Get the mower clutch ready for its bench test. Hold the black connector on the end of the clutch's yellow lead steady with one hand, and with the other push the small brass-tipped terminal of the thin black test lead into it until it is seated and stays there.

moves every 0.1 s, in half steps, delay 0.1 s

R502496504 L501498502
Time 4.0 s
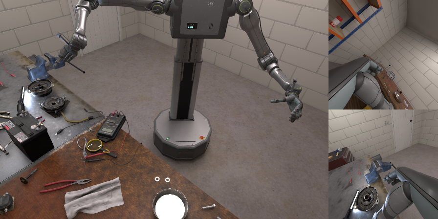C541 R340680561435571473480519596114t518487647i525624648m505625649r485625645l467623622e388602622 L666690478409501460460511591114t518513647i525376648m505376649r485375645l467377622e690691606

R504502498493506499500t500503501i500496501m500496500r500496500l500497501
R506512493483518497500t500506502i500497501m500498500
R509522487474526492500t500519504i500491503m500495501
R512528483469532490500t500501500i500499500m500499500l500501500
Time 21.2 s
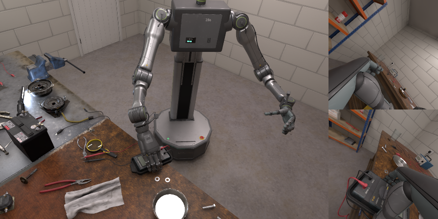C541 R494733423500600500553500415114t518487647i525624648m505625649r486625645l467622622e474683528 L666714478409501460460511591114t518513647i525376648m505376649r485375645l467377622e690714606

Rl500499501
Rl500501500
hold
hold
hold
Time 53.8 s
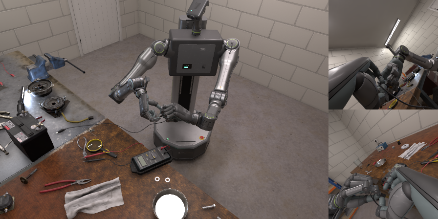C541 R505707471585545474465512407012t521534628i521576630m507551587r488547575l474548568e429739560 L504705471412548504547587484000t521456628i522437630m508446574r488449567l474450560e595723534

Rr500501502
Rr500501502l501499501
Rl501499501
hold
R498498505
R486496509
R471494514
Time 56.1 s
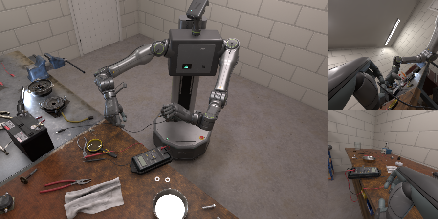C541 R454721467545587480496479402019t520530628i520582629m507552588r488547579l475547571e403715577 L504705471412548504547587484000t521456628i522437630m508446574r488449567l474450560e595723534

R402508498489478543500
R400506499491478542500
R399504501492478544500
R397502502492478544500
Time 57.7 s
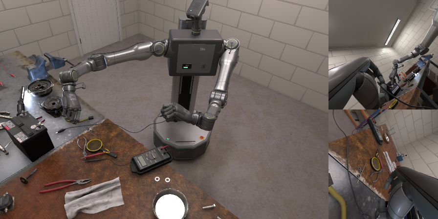C541 R377719469465586463565494425019t520530628i520582629m507552588r488547579l475547571e394693586 L504705471412548504547587484000t521456628i522437630m508446574r488449567l474450560e595723534

R429540505499492516500
R448552498
R471542498
hold
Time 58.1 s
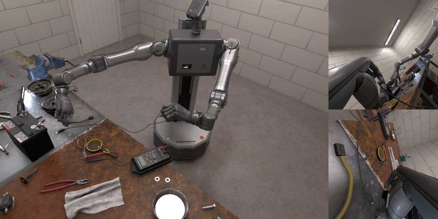C541 R365726469460582460569500428019t520530628i520582629m507552588r488547579l475547571e395695585 L504705470412548504547587484000t521456628i522437630m508446574r488449567l474450560e596723534

hold
hold
hold
hold
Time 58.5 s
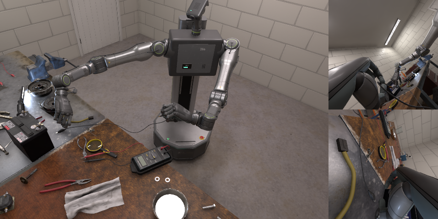C541 R364727469459582461569500428019t520530628i520582629m507552588r488547579l475547571e396696584 L504705470412548504547587484000t521456628i522437630m508446574r488449567l474450560e596723534

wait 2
R496512497498502501500
R489526492498506501500
R486542489500508500500
R484544490500508500500
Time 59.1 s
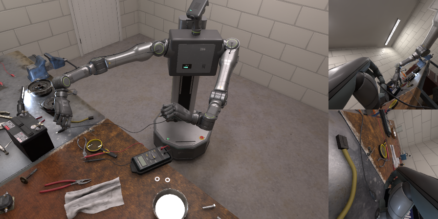C541 R363730468458582461568500427019t520530628i520582629m507552588r488547579l475547571e396698583 L504705471412548504547587484000t521456628i522437630m508446574r488449567l474450560e596723534

R490538494500506500500
R495530498
R500524500
R501522502
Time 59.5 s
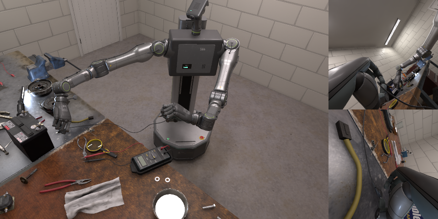C541 R360737467457582462566500425019t520530628i520582629m507552588r488547579l475547571e398702580 L504705470412548504547587484000t521456628i522437630m508446574r488449567l474450560e596723534

R501514502
hold
hold
hold
hold
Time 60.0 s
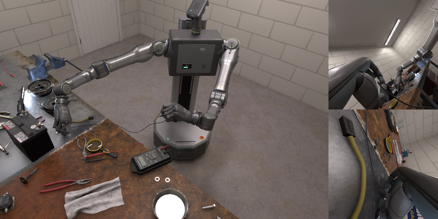C541 R360740467457582462566500425019t520530628i520582629m507552588r488547579l475547571e398703580 L504705471412548504547587484000t521456628i522437630m508446574r488449567l474450560e596723534

Rt500501501i500499501
Rt500505500i500496500
Ri501495500
Ri501495500
Ri501495500
Rt500501500i500495500
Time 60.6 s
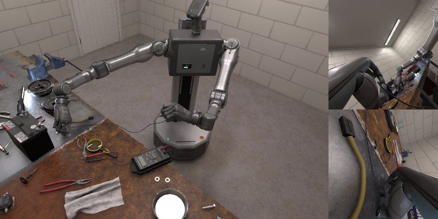C541 R360740466457582462566500425012t520535628i521577629m507552588r488547579l475547571e399703580 L504705470412548504547587484000t521456628i522437630m508446574r488449567l474450560e596723534

Rt500502500i500495500
Rt500503500i500495500
hold
Rt500503500i500495500
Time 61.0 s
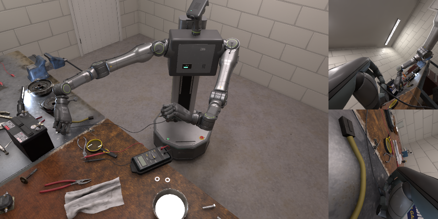C541 R360740466457582462566500425007t520537628i521572629m507552588r488547579l475547571e399703580 L504705471412548504547587484000t521456628i522437630m508446574r488449567l474450560e595723534

R502500504t500503500
Ri500496500
Rt500503500i500496500
Rt500499500i500500501
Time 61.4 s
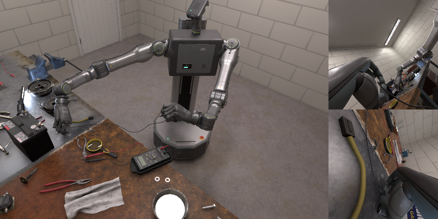C541 R361740466457582462566500425003t520540628i522570629m507552588r488547579l475547571e399703580 L504705471412548504547587484000t521456628i522437630m508446574r488449567l474450560e595723534

Rt500501499i500498499r500501499
Rt501504498i501496498m500500497r500500497l500500497
Rt501506497i501495497m500500496r500500496l501500497
Rt501505498m500500496l501501497
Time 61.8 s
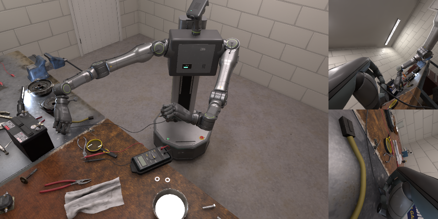C541 R360740467457582462566500425002t520541627i522568629m507552586r489548577l475547569e398703580 L504705471412548504547587484000t521456628i522437630m508446574r488449567l474450560e595723534

Rt501505498i501495498m500500496r500500497l501501497
R502498504i501495499m500500496r500500497
Rm500500496r500500497l500500497
Rt501505498m500500496r500501497l500500497
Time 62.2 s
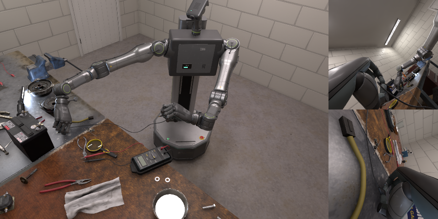C541 R360740467457582462566500425001t521541627i522568629m507552581r489548573l475548565e398703580 L504705471412548504547587484000t521456628i522437630m508446574r488449567l474450560e595723534

Rt501506498m500500496r500501497
R502496504r499501497l500501497
R504488505m500501498r499501497
R511472508
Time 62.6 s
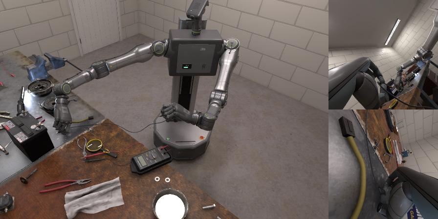C541 R361740467457582462566500425001t521541627i522568629m507552576r488548569l475549562e398703580 L504705471412548504547587484000t521456628i522437630m508446574r488449567l474450560e595723534

R519452511t500505498m500502498r500502499l500501499
R522448514t500503499i500497499m500501499
Rt500502499m500500502r500501501l500500501
R510482506m500499503r500500502l501499502
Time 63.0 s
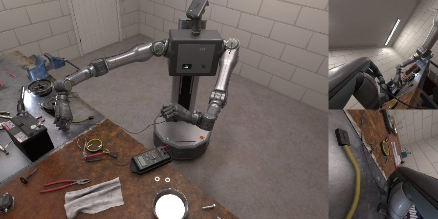C541 R363733468457582463566500424002t521541628i522568630m507554575r488550567l474550561e397700583 L504705471412548504547587484000t521456628i522437630m508446574r488449567l474450560e595723534

Rm500499503r500500502l501499502
Rm500500502r500500502l501499502
hold
hold
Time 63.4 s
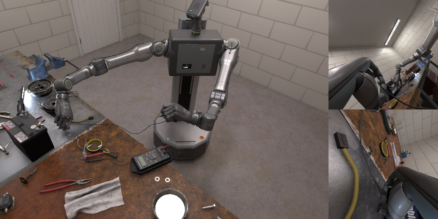C541 R363732468457582462566500425002t520541628i522568630m507553578r488550570l475548564e396700583 L504705470412548504547587484000t521456628i522437630m508446574r488449567l474450560e596723534

hold
R502496504
R500496504
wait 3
R518462509500502500500
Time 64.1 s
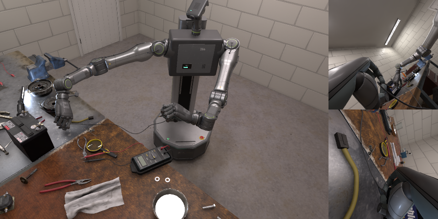C541 R363732468457582462566500425002t520541628i522568630m507553578r488550570l475548564e396699584 L504705470412548504547587484000t521456628i522437630m508446574r488449567l474450560e596723534

R534428515
R547398520500504500500
R553392524
R560398525500504500500
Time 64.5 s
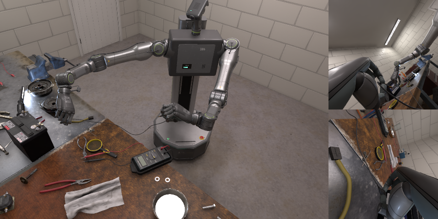C541 R368721470456582463564500424002t520541628i522568630m507553578r488550570l475548564e394694587 L504705471412548504547587484000t521456628i522437630m508446574r488449567l474450560e595723534

R571408524500504500500m500500501
R590424526t501504499i501496498m501500500r500500499l500500499
R608440527500502500500i501495498m500500498r499500498l500501498
R622460529t501505498i501495497r499501497
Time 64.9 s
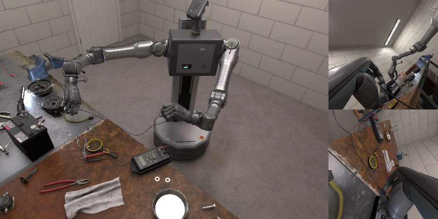C541 R380707474455582464563500422002t521541628i522568630m508553578r488550570l474548563e392683592 L504705470412548504547587484000t521456628i522437630m508446574r488449567l474450560e596723534

R630476527i501495497m500501497l500501498 L504496503
R633486528499502498500t501506497i501495497r500501498 L513494499
R634490526 L520490495
R634494517 L529486491
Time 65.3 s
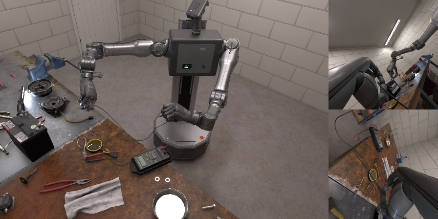C541 R399703478455582464562500422002t521541628i522567629m508554575r488551567l474549561e391677596 L505705470412548504547587484000t521456628i522437630m508446574r488449567l474450560e596722534

R635498505 L531484490
R628504486500502500500 L531484490
R623508471 L528486489
R616514454 L529486491
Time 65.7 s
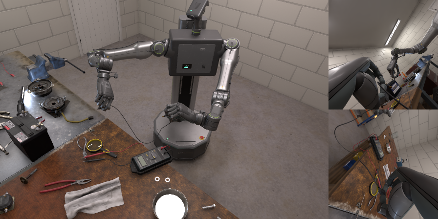C541 R423703478454582465561500421002t521541628i522567629m508554575r488551567l474549561e393686588 L510702468412548504547587484000t521456628i522437630m508446574r488449567l474450560e599721532

R611516445500502500500 L529486491
R611518439 L530484493
R611520435500502500500t500505498 L530484493
R611524430500502500500t500506498 L529484491
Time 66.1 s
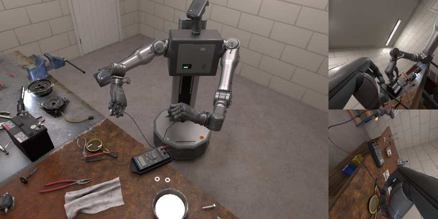C541 R439706470454582465560500420002t521541628i522567629m508554575r488551567l474549561e407708565 L513701466412548504547587484000t521456628i522437630m508446574r488449567l474450560e602720531

R609528427500504500500 L531484490
R595536424 L531484490
R578544421 L532484492
R554554422 L524488495
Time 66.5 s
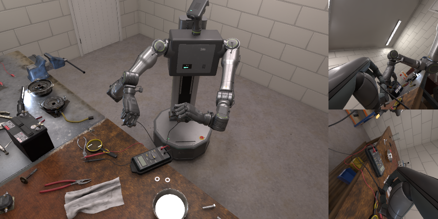C541 R458712456454582467559500419002t520541628i522568629m508554575r488551567l474549561e431723545 L519698464412548504547587484000t521456628i522437630m508446574r488449567l474450560e605718529

R533560425
R512566428
R501568431498500501500 L502496504
R493566437
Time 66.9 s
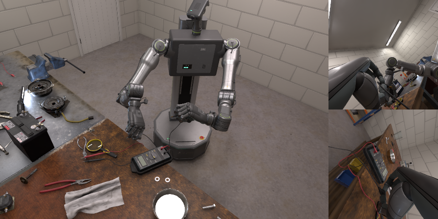C541 R464722443454582467559500419002t520541628i522568629m508554575r488551567l474549561e446730538 L521697463412548504547587484000t521456628i522437630m508446574r488449567l474450560e606717528

R490558445
R489548457
R487536468
R485528478
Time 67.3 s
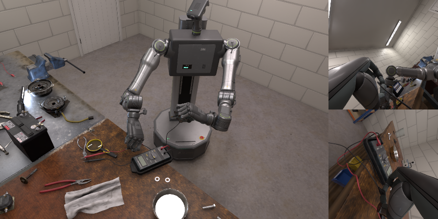C541 R463732434454582467559501419002t520541628i522568629m508554575r488551567l474549561e451733537 L521697463412548504547587484000t521456628i522437630m508446574r488449567l474450560e606717528

R486524484t501505498
R485524487t501503499i500497499
R483524488t501502499i500498499m500499501r500500501l501500501
R487518491m500499503r500499502l501499502
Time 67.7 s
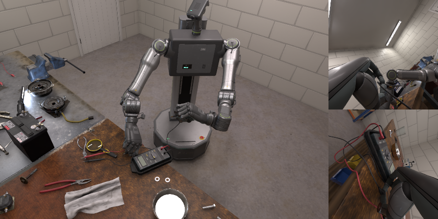C541 R460737431454582467559500419002t521541628i522568629m508554575r488551567l474549561e452734537 L521697463412548504547587484000t521456628i522437630m508446574r488449567l474450560e606717528

Rr500499503
Rt500504498i500497499
R498506501t500505498r500501500
Ri501496498m500500499r500501498l500501499
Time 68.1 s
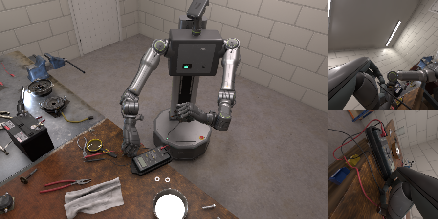C541 R459738430454582466559499419002t521540628i522567629m508553578r488550570l474548563e451734538 L521697463412548504547587484000t521456628i522437630m508446574r488449567l474450560e606717528

Rt501506498m500501498
Ri501495497r500501498l500501498
Rt501507497m500501498
Ri501495498
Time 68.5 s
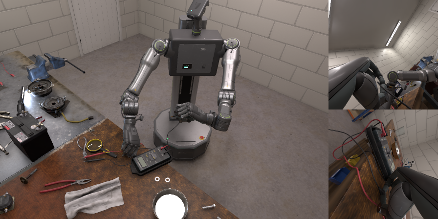C541 R459738430455582465559499419002t521541628i522567629m508554576r488551568l474550561e451735538 L521697463412548504547587484000t521456628i522437630m508446574r488449567l474450560e606717528

Rr500500499
Rt501510496i502492496m500499501r500499500l501500501
R501508502t502517491i503485491r500499501
R501512502t501511495i502490495m500500501l500500501
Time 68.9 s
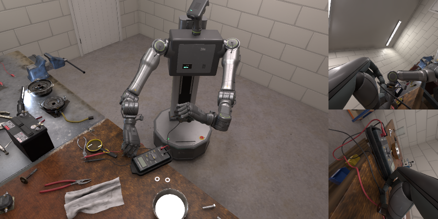C541 R459738430455582465559499419002t521541628i522567629m508553575r488551567l474550561e451735538 L521697463412548504547587484000t521456628i522437630m508446574r488449567l474450560e606717528

R503512501t500502499i500498499m500501499r500501499l500500499
Rt500499500i499501500r500501499
Rt500499500
Rt500499500i500502500
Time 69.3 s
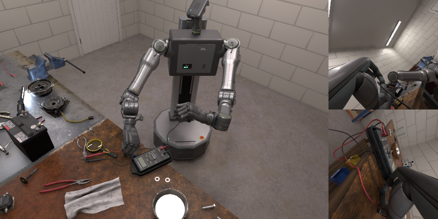C541 R459739430455582465559498419004t521539628i522567630m508554575r488551567l474550560e450735539 L521697463412548504547587484000t521456628i522437630m508446574r488449567l474450560e606717528

Ri500502500
Rt500496500i499506500
Rt500492501i498512500m500498505r500498504l500500503
Rt500492500i498514500m500499507r500499505l500498504
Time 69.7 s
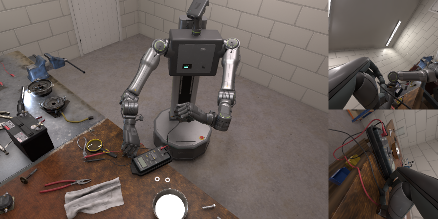C541 R459739430455582465559498419008t521536628i522570629m508554575r489551567l474550560e450735539 L521697463412548504547587484000t521456628i522437630m508446574r488449567l474450560e606717528

Rt500498499i499512500m500500507r500499504l501497507
Ri499507500m499500507r500497505l500499504
Rm499499506r500497505l500500504
Rt501500501i499505501m500499505r500499506l501499504
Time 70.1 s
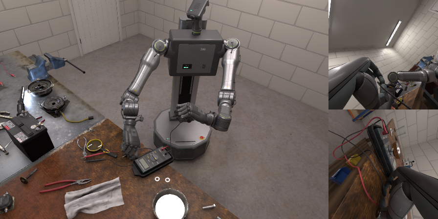C541 R459740430454582466559499419018t520532627i520582629m508553583r489549573l474547567e451735538 L521697463412548504547587484000t521456628i522437630m508446574r488449567l474450560e606717528

Rt501501501i500497501
hold
Ri501495500
Rt501505498i501495498m500500499r499500499l500501499
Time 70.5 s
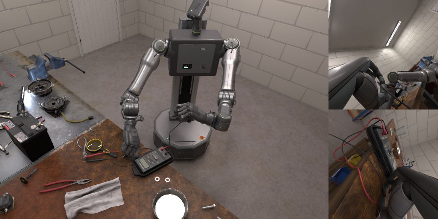C541 R459740430454582466559499419016t520533628i520581630m508552588r489548579l475546571e451735538 L521697463412548504547587484000t521456628i522437630m508446574r488449567l474450560e606717528

Rt502512495i502489495m500500496r499500497l500501497
R500496504t502512495m500500497
R500480504t500503499i500497499m500500499r500500499l501500499
R499458507t499493503i499505503m500500502r500500502l500500502
